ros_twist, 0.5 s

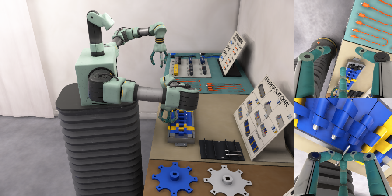R 369 -16 40, 0 0 -100, -22 -98 0, 3, tips 0 -11 133, 7 5 133, -7 5 133. L 388 464 214, 0 0 -100, 83 56 0, 72, tips 0 44 146, 38 -22 147, -38 -22 146. Base. Camera 173 -1205 807, 6 89 -45, 100 -9 -4

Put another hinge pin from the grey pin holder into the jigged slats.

right_twist: {linear: {x: 0.008, y: 0.000, z: -0.001}, angular: {x: 0.00, y: 0.00, z: 0.00}}
right_gripper: {position: 0.000}
right_thumb: {thumb_x: 0.000, thumb_y: 0.000, thumb_z: 0.000}
right_index: {index_x: 0.000, index_y: 0.000, index_z: 0.000}
right_middle: {middle_x: 0.000, middle_y: 0.000, middle_z: 0.000}
left_twist: {linear: {x: 0.000, y: 0.000, z: 0.000}, angular: {x: 0.00, y: 0.00, z: 0.00}}
left_gripper: {position: 0.072}
left_thumb: {thumb_x: 0.000, thumb_y: 0.000, thumb_z: 0.000}
left_index: {index_x: 0.000, index_y: 0.000, index_z: 0.000}
left_middle: {middle_x: 0.000, middle_y: 0.000, middle_z: 0.000}
cmd_vel: {linear: {x: 0.000, y: 0.000}, angular: {z: 0.000}}
